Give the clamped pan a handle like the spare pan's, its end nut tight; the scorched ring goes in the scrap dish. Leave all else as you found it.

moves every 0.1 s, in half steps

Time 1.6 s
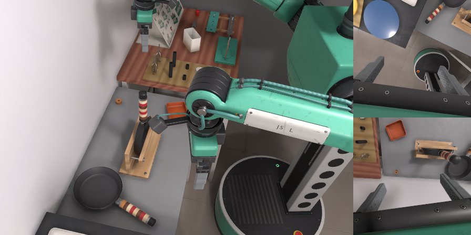C548 R481669490500600500505500400110e543626559 L518652352500600500495500600110e609598328

hold
hold
hold
L502496498500502502500
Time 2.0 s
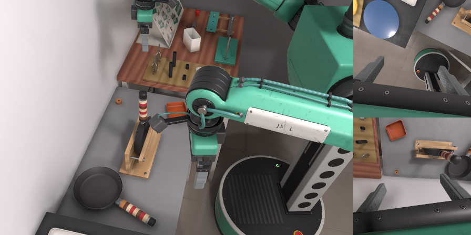C548 R481669490500600500504500400110e543626559 L518652352500600500495500600110e609598328

L502494496500504506500
L500492494500506508500
L500488490498508512500
L496486486498510516500e516502492
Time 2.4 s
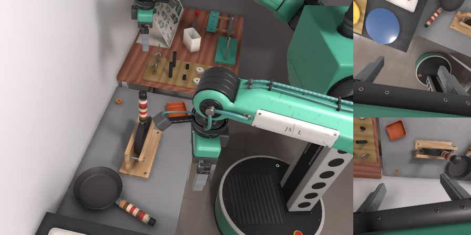C548 R481669490500600500504500400110e543626559 L517650349492600499500501600110e612599326

L496484484498512518500e520504490
L496482482498514520500e524510486
L494480478496518524500e528514484
L492476476494520528500e532516480
